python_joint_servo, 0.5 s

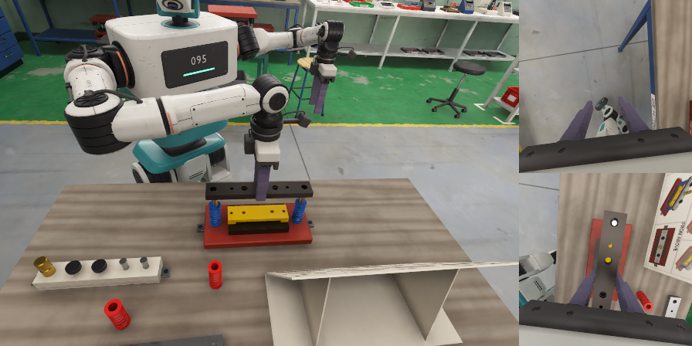R joints 95 17 -87 90 -85 94 18, 460 -35 157, 0 0 -100, 81 -59 0, 45. L joints 127 102 -108 130 -83 109 -95, 271 420 176, 0 0 -100, 81 -59 0, 60. Torso joints 392. Base. Camera 804 -397 643, -53 54 -66, 67 74 7
right.servo_j([1.651, 0.303, -1.520, 1.564, -1.492, 1.646, 0.321])
right.gripper.move(0.045)
left.servo_j([2.223, 1.782, -1.877, 2.277, -1.447, 1.906, -1.664])
left.gripper.move(0.060)
torso.move(0.392)
base.move(0.000, 0.000, 0.000)

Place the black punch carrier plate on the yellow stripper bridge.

right.servo_j([1.596, 0.310, -1.555, 1.580, -1.545, 1.593, 0.326])
right.gripper.move(0.034)
left.servo_j([2.224, 1.785, -1.875, 2.281, -1.447, 1.907, -1.663])
